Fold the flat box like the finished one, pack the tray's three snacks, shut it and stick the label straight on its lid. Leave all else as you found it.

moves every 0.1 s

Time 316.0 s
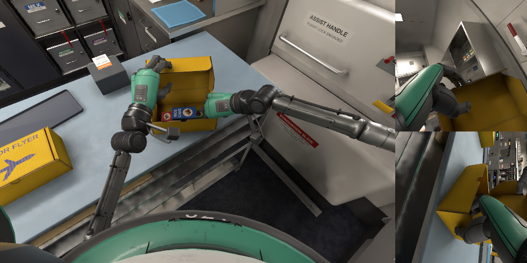C558 R513630352496579561401504488003t514537624i524556625m504555624r490543556l478542551e599567277 L479593355532546583505586450038t515478624i524426625m507423625r490460566l479461559e444602223 E504556

Li500503500m499507500e494501503
Lm499507499
Lm500507499
Lm500507499
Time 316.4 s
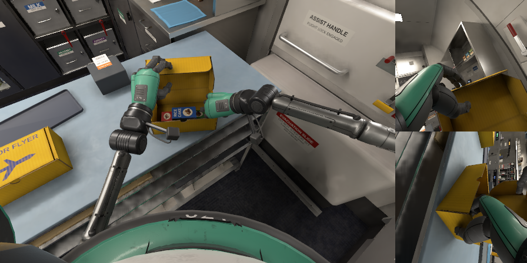C558 R513630352496579561401504488003t514537624i524556625m504555624r490543556l478542551e599567277 L479593355532546583505586450036t515478624i524428625m506425626r490460566l479461559e442602223 E504556

Li500499500m500507499e494500503
Li500499500m500507499
Lm500507498
Lm500507498
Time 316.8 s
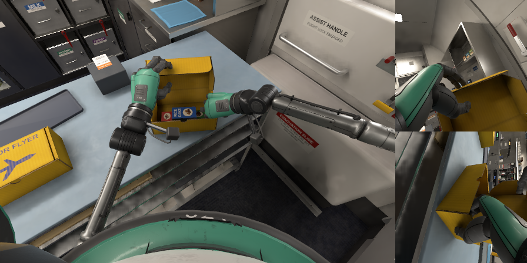C558 R513630352496579561401504488003t514537624i524556625m504555624r490543556l478542551e599567277 L479592355532546583505587450036t515478625i524428625m506427626r490460566l479461559e441602224 E504556

Le493500503
hold
L500506504t500503500i500497500m499503499e487500505
L501513503493500499500t500506500i500495500m499499500e473499509
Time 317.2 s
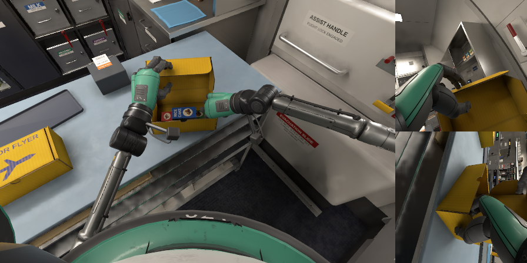C558 R513630352496579561401504488003t514537624i524556625m504555624r490543556l478542551e599567277 L479593355532546583505586450035t515478624i524428625m507428625r490460566l479461559e438602224 E504556

L501521504487500498500t500503500i500498500m499501500e460497515
L500526508483501498500t500505500i500495500m500498500e458495523
L499527513483500498500m500500499e464494528
L499522515487500499500m500500499
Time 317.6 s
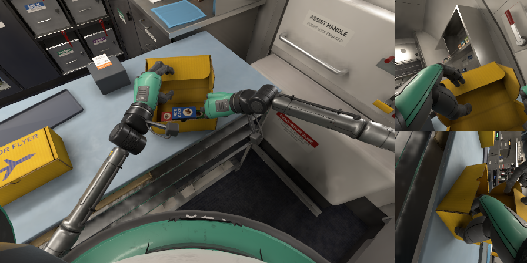C558 R513630353496579561401504488003t514537624i524556625m504555624r490543556l478542551e599567277 L479601356534559573506576435047t515484625i524422625m506422625r490460566l479461559e424601232 E504556

L498514513491500499500i500499500
L499503503494500499500t500501500i500499500m500499501
L500494492495500499500t500502500i500499500m500498501
L502485480495501499500m500497501
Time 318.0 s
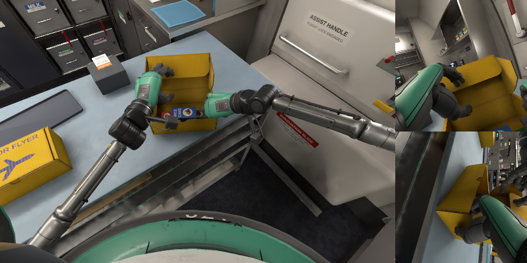C558 R513630352496579561401504488003t514537624i524556625m504555624r490543556l478542551e599567277 L479603356535565567508570429050t515486625i524420625m506422625r490460566l479461559e418599236 E504556

L503482475495501499500i500499500
L502487483m499498500
L501495494
L500501502499500500500
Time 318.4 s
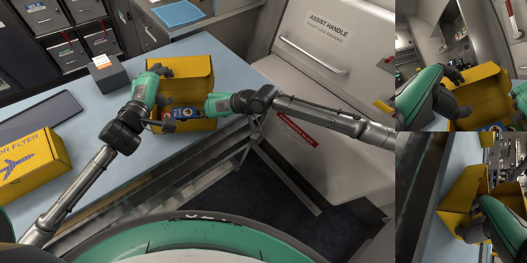C558 R513630352496579561401504488003t514537624i524556625m504555624r490543556l478542551e599567277 L479597349536568564508567426053t515487625i524420625m506418625r490460566l479461559e413597234 E504556

hold
L500501502
hold
Rt502516494i499493497m501494497 L504492502496500501500t500501500i500499500m501500500
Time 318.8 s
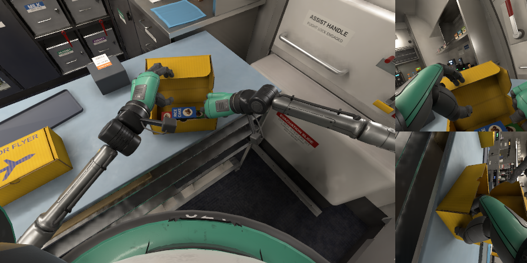C558 R513630352496579561401504488003t514537624i524556625m504555624r490543556l478542551e599567277 L479597349536568564507566426053t515487625i524420625m506418625r490460566l479461559e413597234 E504556

R501508500t500501500i500499500m500499500 L510478501490498502500
Rt500499500i500501500m500501500 L517464507483496505500
Rt500499500i500502500m499502500 L524458519477495508500
R502501498t500499500i500502500m499503500 L529458532473495509500
